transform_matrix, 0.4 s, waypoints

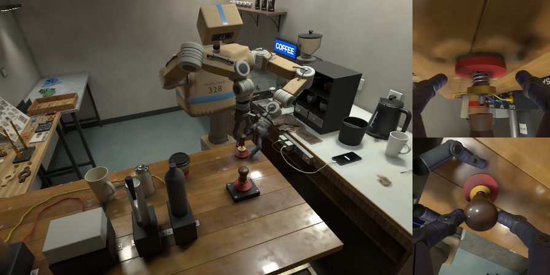R 374 -84 1219, -1 0 -100, 31 -95 -1, 35, tips 0 -26 146, 0 25 146. L 376 -64 1133, 6 -74 -67, 100 8 0, 83, tips 0 50 146, 0 -50 147. Base. Camera 1134 -642 1829, -75 37 -55, 47 88 -5
right matrix: 0.951 0.309 -0.008 0.374 0.309 -0.951 0.004 -0.084 -0.006 -0.006 -1.000 1.219; gripper: 0.035; thumb: 0.000 -0.026 0.146; index: 0.000 0.025 0.146
left matrix: -0.057 0.997 0.057 0.376 0.667 0.081 -0.741 -0.064 -0.743 -0.004 -0.670 1.133; gripper: 0.083; thumb: 0.000 0.050 0.146; index: 0.000 -0.050 0.147
base: 0.000 0.000 0.000

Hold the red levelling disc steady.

right matrix: 0.951 0.310 -0.004 0.375 0.310 -0.951 0.006 -0.084 -0.002 -0.007 -1.000 1.215; gripper: 0.020; thumb: 0.000 -0.011 0.141; index: 0.000 0.002 0.138
left matrix: -0.057 0.997 0.061 0.376 0.667 0.083 -0.740 -0.079 -0.742 -0.001 -0.670 1.118; gripper: 0.084; thumb: 0.000 0.051 0.146; index: 0.000 -0.050 0.146
